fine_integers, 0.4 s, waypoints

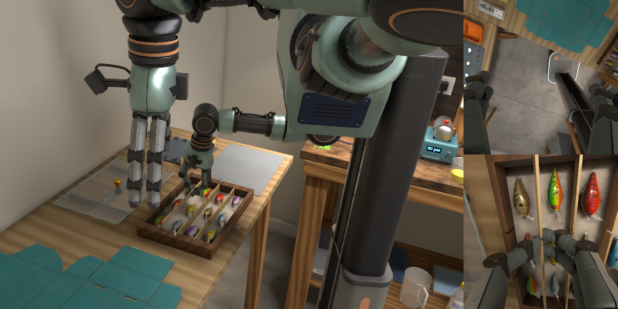R 319 -266 54, 13 -5 -99, -93 34 -14, 0, tips 0 -6 145, 12 7 146, -12 7 146. L 314 327 460, 0 0 -100, 0 -100 0, 126, tips 0 75 145, 12 -74 147, -12 -74 147. Base. Camera 212 856 763, 0 -89 -46, -100 -3 7
31932,-26564,5356,-17557,25091,-1795,0,0,-632,14494,1152,747,14599,-1152,748,14624,31398,32729,46044,31412,-5,-27,12610,0,7513,14545,1152,-7409,14653,-1151,-7408,14653,0,0,0

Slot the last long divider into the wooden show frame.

32481,-26719,4778,-18278,26080,1032,48,0,1782,13086,1151,-1228,13595,-1151,-1169,13580,31418,32702,46043,31419,-5,-16,12610,0,7515,14544,1151,-7409,14653,-1151,-7409,14653,20,-1,-1
